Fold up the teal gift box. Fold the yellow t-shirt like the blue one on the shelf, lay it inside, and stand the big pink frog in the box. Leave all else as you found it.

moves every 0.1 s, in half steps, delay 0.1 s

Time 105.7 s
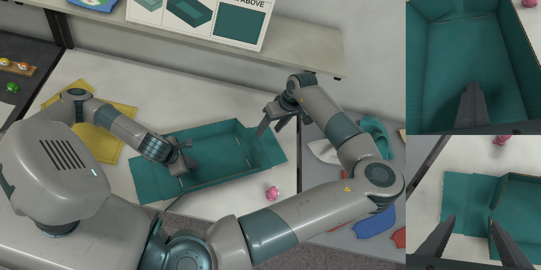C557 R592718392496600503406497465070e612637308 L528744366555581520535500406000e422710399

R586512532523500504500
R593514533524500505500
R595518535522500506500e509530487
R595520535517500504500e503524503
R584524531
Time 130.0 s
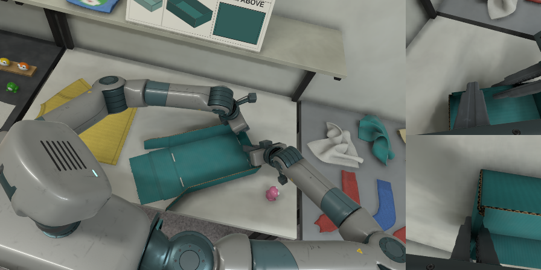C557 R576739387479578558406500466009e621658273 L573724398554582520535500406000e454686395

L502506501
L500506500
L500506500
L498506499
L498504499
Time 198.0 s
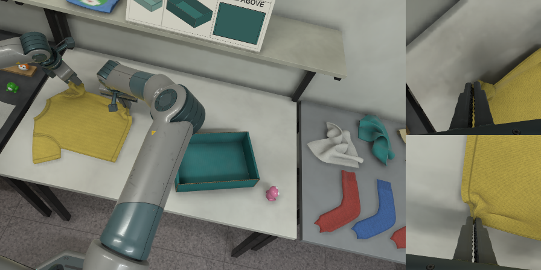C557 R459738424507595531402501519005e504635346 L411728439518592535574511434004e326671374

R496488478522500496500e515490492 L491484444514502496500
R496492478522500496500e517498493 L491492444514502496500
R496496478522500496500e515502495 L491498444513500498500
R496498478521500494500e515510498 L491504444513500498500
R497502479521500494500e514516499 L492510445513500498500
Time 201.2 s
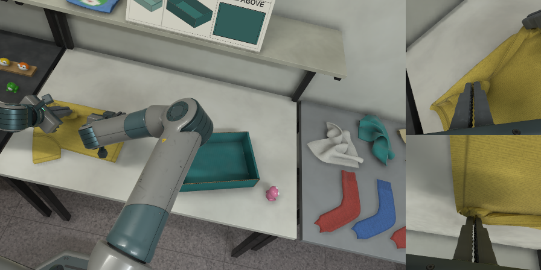C557 R456740414516564575402502519005e511646345 L407736412525572564575527440004e306686364

R501490508 L513474519
R501490511 L512474523
R501490514 L513474527
R501488517 L512472532
R504488520 L514474536
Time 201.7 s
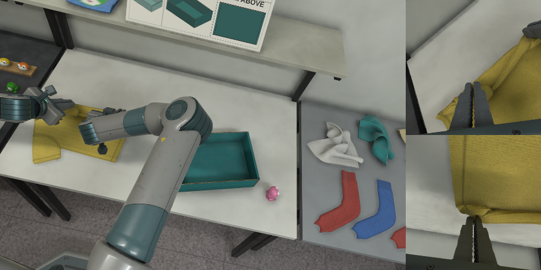C557 R455738417516565575402502519005e510645345 L410731417525572564575527440004e309682366

R504490520 L514474539
R504492520 L514480539
R504494520 L512486537
R505498518e492502503 L512492537
R505500518 L511498539
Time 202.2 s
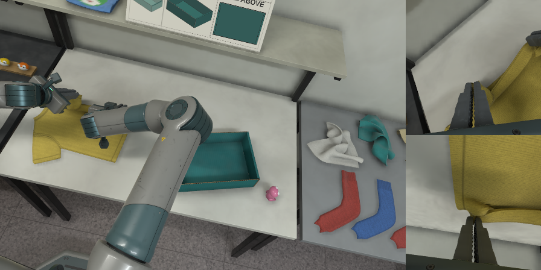C557 R456737421516565575402502519005e510644345 L412727425525573564575527440004e312679368

R505500518 L511500539
R504502517 L510502538e518496507
R504502514 L509500529
R503502508 L506500521
R502498501 L502498507
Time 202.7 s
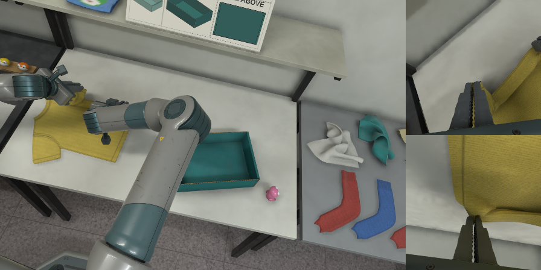C557 R457738426516565575402502519005e509645346 L415727434525572564575527440004e316678369

R500496494 L500496494
R499494489 L498492485
R498492485 L494490476
R497492482 L494490471
R496492480 L492492469
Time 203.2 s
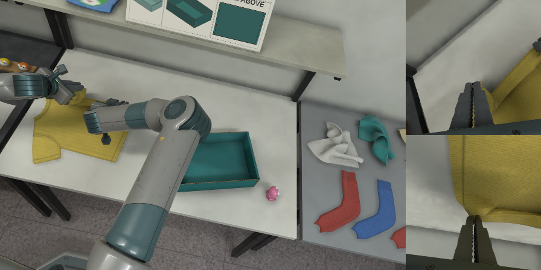C557 R457737425516565575402502519005e510645346 L414727433525572564575528440004e315678369

R496496480 L494498468
R497498482 L494502468
R497502482 L492508467
R497504482e496502502 L491512465
R495506482 L491516465
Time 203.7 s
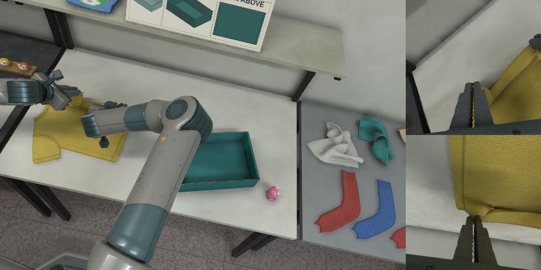C557 R456737421516564575402502519005e510644345 L413727427525572565575528440004e313679368

R496504483 L493518465
R498504485 L492518469
R499504486 L492518472e491508495
R499506489 L494518476
R498506490 L496518478
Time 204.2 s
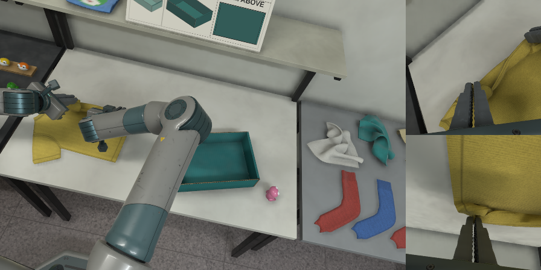C557 R455738418516565575402502519005e510645346 L411731420525572564575528440004e310682366

R498506490 L496518480
R498504490 L495518482
R499504492 L496516483
R500504494 L498516485
R500506494 L498516487
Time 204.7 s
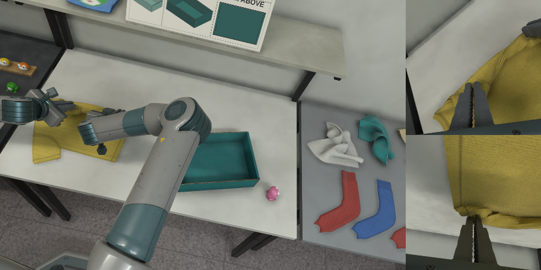C557 R455740416516565575402502519005e510646346 L410735416525572564575528440004e309684365

L498516490
R501502496 L498510493
hold
hold
hold
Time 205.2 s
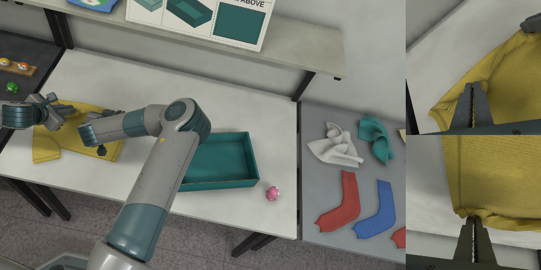C557 R455741416516565575402502519005e510647346 L409738415525572564575528440004e308686364

R500498497500502500530 L501496498500500500530
hold
hold
R501498498
hold
